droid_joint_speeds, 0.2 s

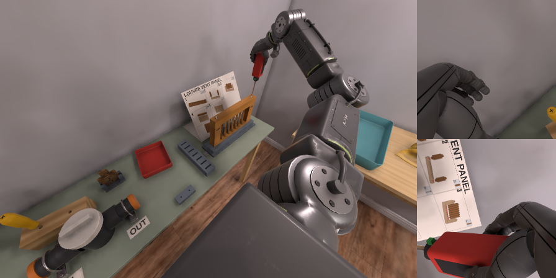R joints 108 87 -81 66 76 -67 -44, 452 -721 1204, 7 -55 -83, 99 15 -2, 35, tips 14 15 104, 17 63 105, 3 62 105, -11 62 102, -24 61 92. L joints 110 77 -85 110 81 -72 29, 517 347 1215, 14 -1 -99, -99 9 -14, 63, tips 13 -2 104, 18 -77 105, 4 -77 105, -11 -77 102, -23 -76 91. Torso joints 769. Base. Head -44 47. Camera 110 -57 1438, 49 -47 -74, -70 -72 0

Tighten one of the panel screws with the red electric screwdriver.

[-0.05, 0.01, -0.02, 0.00, 0.03, 0.06, 0.00, 0.74, 0.000, 0.000, 0.000, 0.000, 0.000, 0.000, 0.000, 0.000, 0.000, 0.000, 0.000, 0.000, 0.000, 0.000, 0.000, 0.00, -0.02, 0.00, -0.01, -0.01, 0.00, 0.01, 0.22, 0.000, 0.000, 0.000, 0.000, 0.000, 0.000, 0.000, 0.000, 0.000, 0.000, 0.000, 0.000, 0.000, 0.000, 0.000, 0.000, 0.000, 0.000, 0.00, 0.00, 0.00]
